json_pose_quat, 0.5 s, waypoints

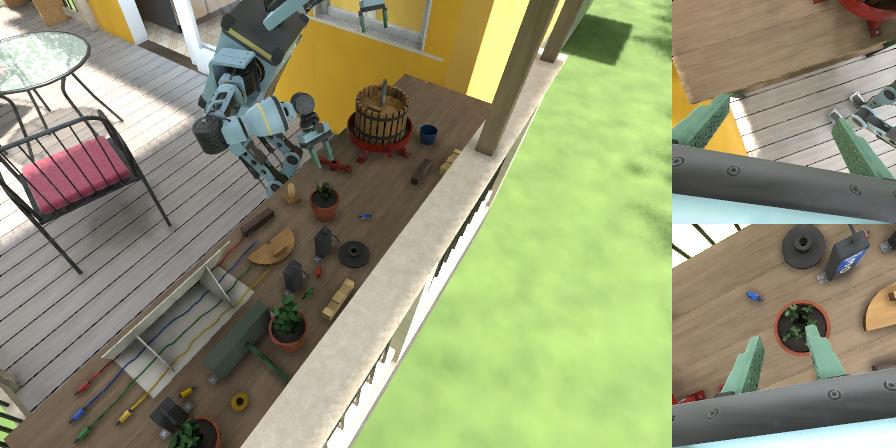R 454 -461 258, 41 -25 -88, -54 -84 -1, 46. L 442 458 319, 27 -32 -91, -77 -64 0, 110. Base. Camera 759 -1430 1168, -16 60 -78, 97 26 0
{"right": {"position": [0.454, -0.461, 0.258], "rotation": [0.066, 0.929, -0.273, 0.241], "gripper": 0.046}, "left": {"position": [0.442, 0.458, 0.319], "rotation": [0.091, 0.884, -0.415, 0.196], "gripper": 0.110}, "base": [0.000, 0.000, 0.000]}

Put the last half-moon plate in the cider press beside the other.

{"right": {"position": [0.420, -0.576, 0.242], "rotation": [0.133, 0.807, -0.537, 0.207]}}
